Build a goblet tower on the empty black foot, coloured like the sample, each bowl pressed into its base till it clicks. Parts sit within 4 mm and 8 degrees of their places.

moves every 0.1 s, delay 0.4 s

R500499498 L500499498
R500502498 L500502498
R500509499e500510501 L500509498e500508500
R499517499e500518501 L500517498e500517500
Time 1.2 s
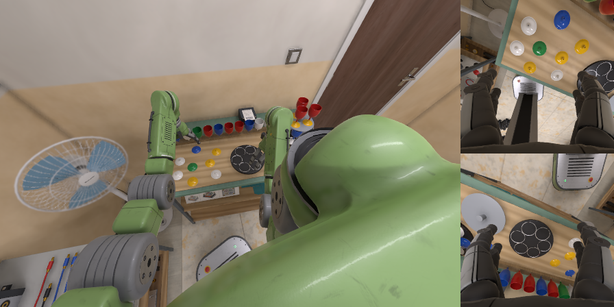C555 R544653353500600500418500442126t518426647i518574647m482574647r482426647e537616280 L445645364500600500582500558126t518574647i518426647m482426647r482574647e450598288

R499522499e500523501 L499523498e500522500
R500525499e500525501 L499524499e500522500
R500524499e500525501 L500523498e500522500
R500520498e500522501 L500520498e500520500
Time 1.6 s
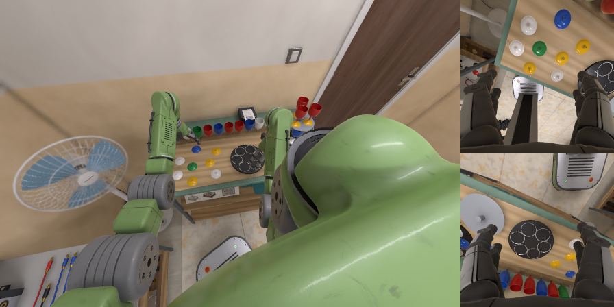C555 R544653353500600500418500442126t518426647i518574647m482574647r482426647e536615280 L445646364500600500582500558126t518574647i518426647m482426647r482574647e450597289

R500514498e500517501 L500515498e500518501
R500506498 Le500511501
hold
hold
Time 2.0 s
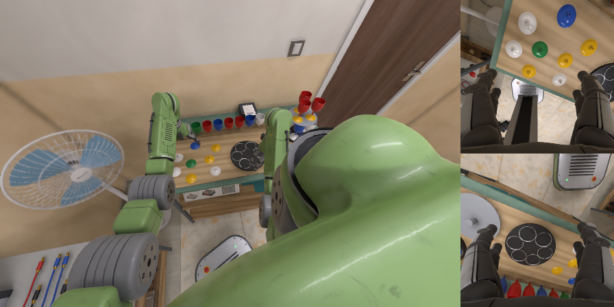C555 R544655353500600500418500442126t518426647i518574647m482574647r482426647e537616280 L445647364500600500582500558126t518574647i518426647m482426647r482574647e450598288

hold
hold
hold
hold
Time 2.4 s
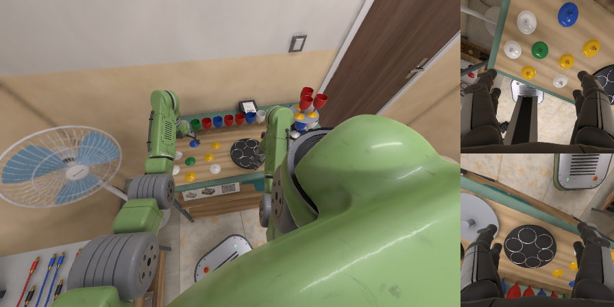C555 R544652353500600500418500442126t518426647i518574647m482574647r482426647e537615280 L445645364500600500582500558126t518574647i518426647m482426647r482574647e450598289

Re500508503 Le500498501
hold
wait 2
B501500499
B507499491
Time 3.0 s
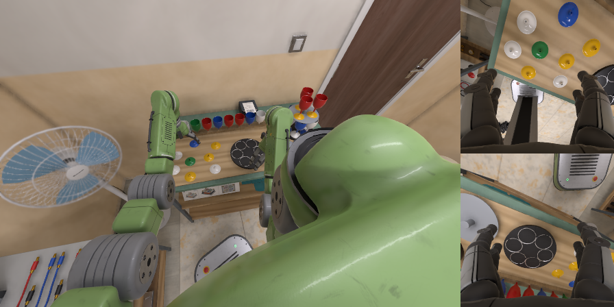C555 R544653353500600500418500442126t518426647i518574647m482574647r482426647e537617281 L445645364500600500582500558126t518574647i518426647m482426647r482574647e450598289

B516498477
L499501500 B527497462
B536495451
B543493442
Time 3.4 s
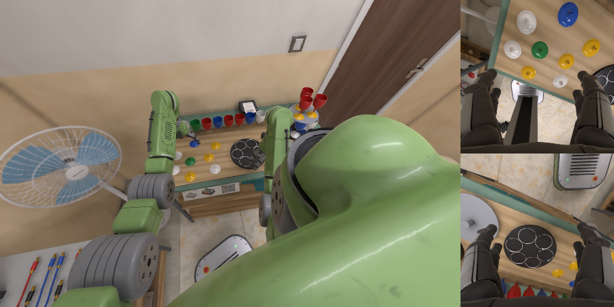C555 R544653353500600500418500442126t518426647i518574647m482574647r482426647e536617281 L445645364500600500582500558126t518574647i518426647m482426647r482574647e450598289

B547492436
B548492433
B546493436
B542494442
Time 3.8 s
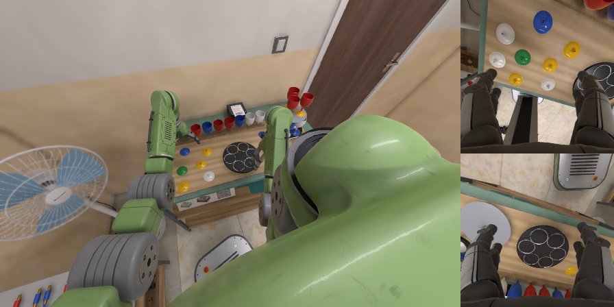C555 R544652354500600500418500442126t518426647i518574647m482574647r482426647e537617283 L445645365500600500582500558126t518574647i518426647m482426647r482574647e450598290

B535494450
B526496462
B516498477
B507499491
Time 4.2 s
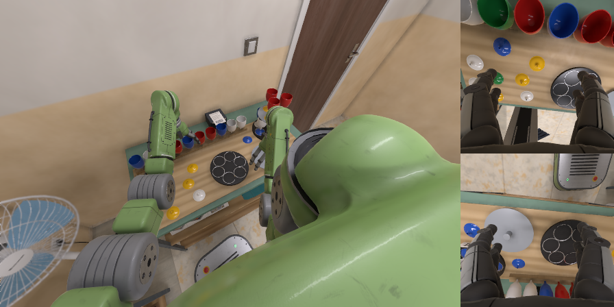C555 R545653353500600500418500442126t518426647i518574647m482574647r482426647e537617279 L445645364500600499582500558126t518574647i518426647m482426647r482574647e450598284

hold
hold
hold
hold
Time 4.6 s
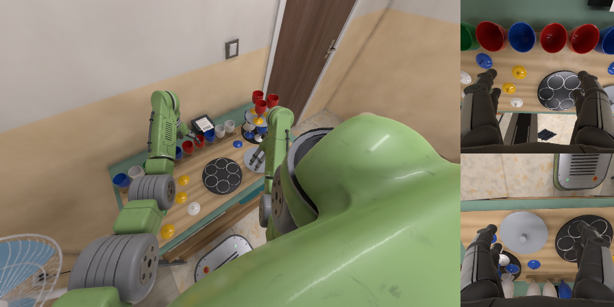C555 R545653352500600500418500442126t518426647i518574647m482574647r482426647e537617279 L445645363500600499582500558126t518574647i518426647m482426647r482574647e450599287

hold
hold
hold
hold
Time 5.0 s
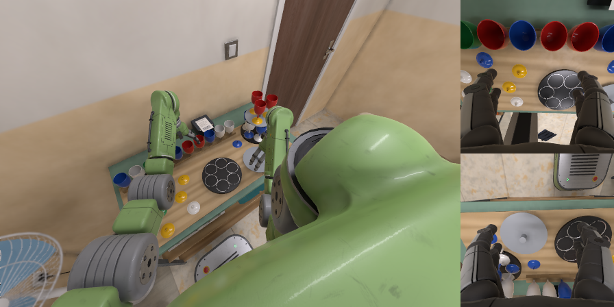C555 R544652353500600500418500442126t518426647i518574647m482574647r482426647e536617282 L445645364500600500582500558126t518574647i518426647m482426647r482574647e450599289

L500498496t500499500i500501500m500501500r500499500
R497499500500498500500t500506500i500494500m500494500r500506500 L499500493t500494500i500506500m500506500r500494500
R492500504500496500500t500512500i500489500m500489500r500511500 L498501487501499500500t500488500i500512500m500512500r500488500
R483501511500491500500i500489500m500489500r500511500 L495503473501498500500t500488500i500512500m500512500r500488500
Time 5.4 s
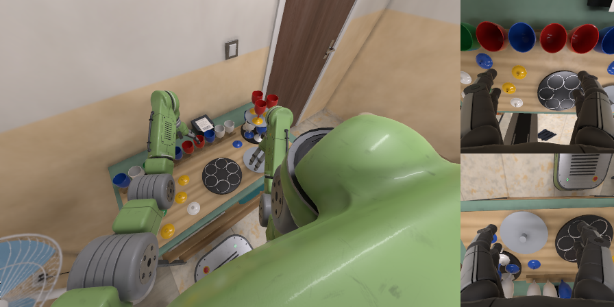C555 R544653353500600500418500442126t518426647i518574647m482574647r482426647e537617281 L445645364500600500582500558126t518574647i518426647m482426647r482574647e450598288

R475502516500486500500t500509499i500489499m500489499r500511499 L493506459500497500500t500491500i500511500m500511500r500489500
R470502520501483500500t500506500i500489500m500489500r500511500 L491508450499496500500t500494500i500511500m500511500r500489500
R467502521501482500500t500505500i500489500m500489500r500511500 L491508447499496500500t500495500i500511500m500511500r500489500
R467502522501481501500t500506500i500488500m500488500r500512500 L492508445499497500500t500495500i500511500m500511500r500489500
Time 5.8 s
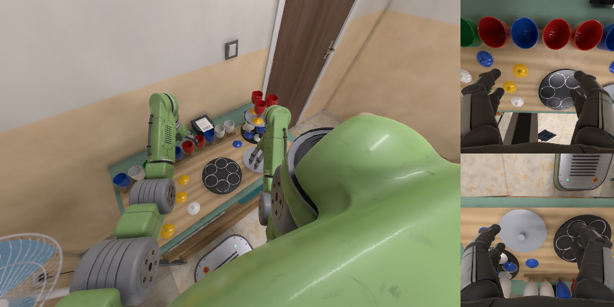C555 R540653356500600499423500437111t518437647i518564647m482564647r482436647e536617283 L444646358500600501581500559110t518563647i518437647m482437647r482563647e449605284

R467502522501481501500t500507500i500490500m500490500r500510500 L492508444499497500500t500494500i500510500m500510500r500490500
R467502522501482500500t500508500i500496500m500496500r500504500 L492508446499496500500t500492500i500504500m500504500r500496500
R467502522501482500500t500508500i500496500m500496500r500504500 L491509447498496500500t500492500i500504500m500504500r500496500
R467502522501481501500t500499500i500498500m500498500r500502500 L491509446498496500500t500501500
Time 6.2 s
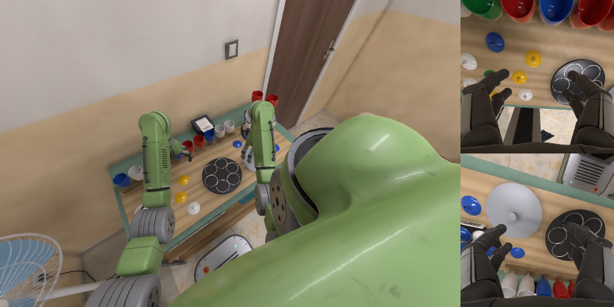C555 R527655366500600499443500418091t518444647i518551647m482551647r482449647e534617293 L441649336500600501577499563090t518556647i518449647m482449647r482551647e449616264

R467502523501481501500t500510500i500477497m500477497r500523497 L491509446499496500500t500490500i500523497m500523497r500477497
R467502522501481501500t500500499i500499500m500499500r500501500 L491509446499496500500t500500499i500501500m500501500r500499500
R467502522501481501500t500502500i500499500m500499500r500501500 L491509446498496500500t500498500i500501500m500501500r500499500
R467502522501482501500t500500499i500510501m500510501r500490501 L491509446498496500500t500500499i500489501m500489501r500511501
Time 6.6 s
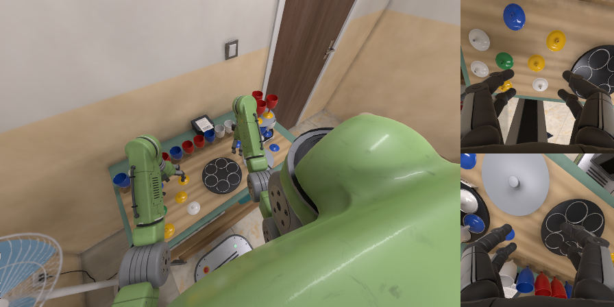C555 R514656375501600499464499407077t518452647i518545647m482545647r482454647e530617302 L437653317500600501574499567077t518548647i518455647m482455647r482545647e449619248

R467502522501482501500t500502500i500506500m500506500 L491509446499497500500t500498500i500494500m500494500r500506500
R468502523502481501500r500496500 L492509446499497500500
R468502523502481500500 L492509447499496500500
R468503523501481500500 L492510449499496500500
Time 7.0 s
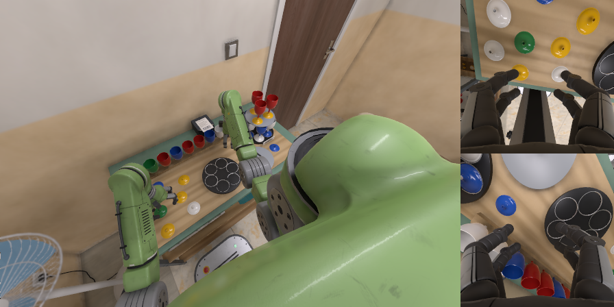C555 R498658386500600499496499400070t518454646i518540647m482540647r482460647e521613316 L433657291500600501569499572070t518546647i518460647m482460647r482540647e453623221

R468503522501482501500 L493509454499497500500
R469502521501483501500e490492512 L495506467498498500500e519479475
R473502520501484501500 L497503481
R482502514501489501500
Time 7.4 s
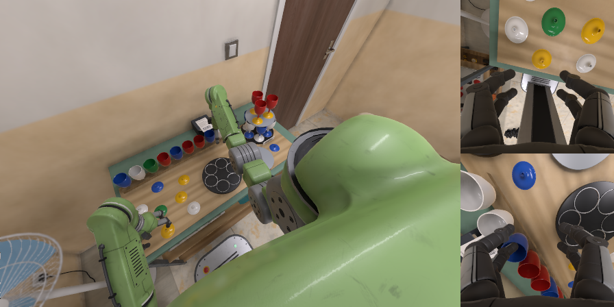C555 R484659397501600499524499403072t518456646i518544647m482544647r482456647e513607327 L430660268500600502565499576072t518544647i518456647m482456647r482544647e461625202

R491503507501494501500 L500501498500499501500
R497503502
R500502500
hold
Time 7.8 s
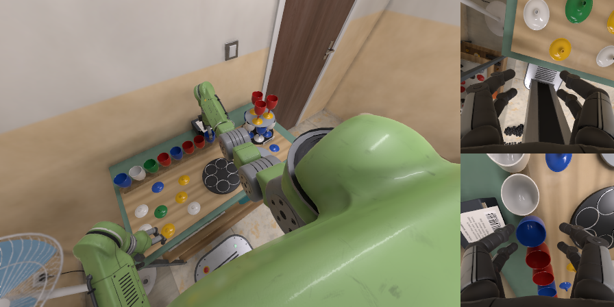C555 R472661405500600499545499411072t518456646i518544647m482544647r482456647e505600335 L428663259500600500564500577072t518544647i518456647m482456647r482544647e467620195

hold
hold
L500500499
R500499499
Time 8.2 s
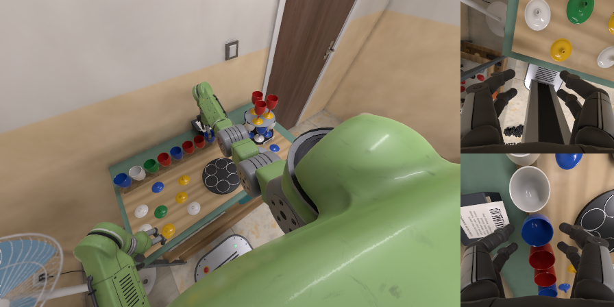C555 R471662405500600500547500412072t518456646i518544647m482544647r482456647e505600336 L428663259500600500563500577072t518544647i518456647m482456647r482544647e467620194

hold
R500498498 L501499498
R501498498
R501498498 L500500498
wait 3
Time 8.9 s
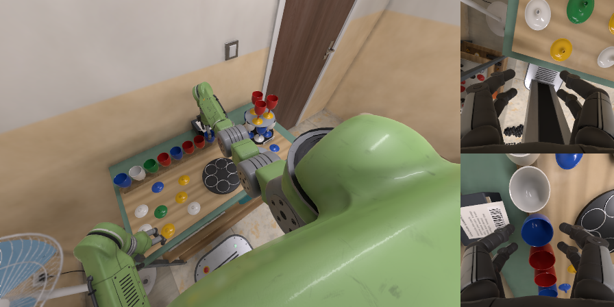C555 R471662405500600500547500412072t518456646i518544647m482544647r482456647e505600335 L429663259500600500563500577072t518544647i518456647m482456647r482544647e467620194

R500506499t500505500i500495500m500495500r500505500
R500513499
R500515499500500499500t500505500i500495500m500495500r500505500
R500513499t500505500i500495500m500495500r500505500
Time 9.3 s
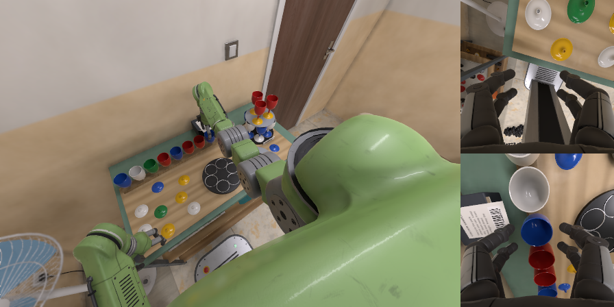C555 R471662405500600500547500412072t518456646i518544647m482544647r482456647e505600335 L428663259500600500563500577072t518544647i518456647m482456647r482544647e467620194

R500509499t500505500i500495500m500495500r500505500
R500505499t500505500i500495500m500495500r500505500
R501502498t500505500i500495500m500495500r500505500
Rt500505500i500495500m500495500r500505500
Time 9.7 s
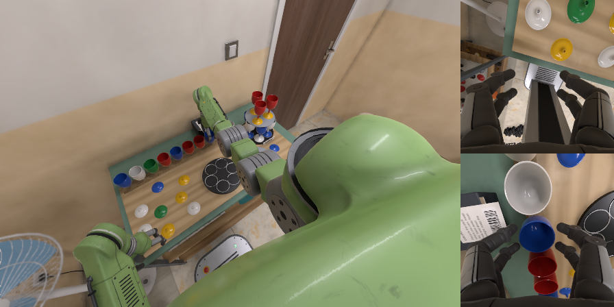C555 R471668405501600500547499412061t518462646i518539647m482539647r482461647e504601336 L428663259500600500563500577072t518544647i518456647m482456647r482544647e467620194

Rt500505500i500495500m500495500r500505500
Rt500499500i500499500m500499500r500505500
R500498499t500504499i500494499m500494499r500506499
R500491499t500510498i500485497m500485497r500514497
